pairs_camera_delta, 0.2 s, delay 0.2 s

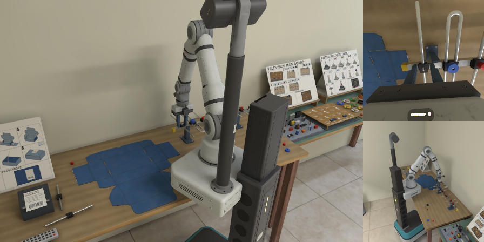R 2 17 1764, -2 87 49, 87 -22 43, 34. Base. Camera 1003, 2 -87 -49

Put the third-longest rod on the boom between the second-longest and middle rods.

position x=-20 y=-28 z=-46 rotation rx=+0.1 ry=-3.7 rz=-2.1 grip=+6 | base forward=+0 left=+0 turn_left=+0.0
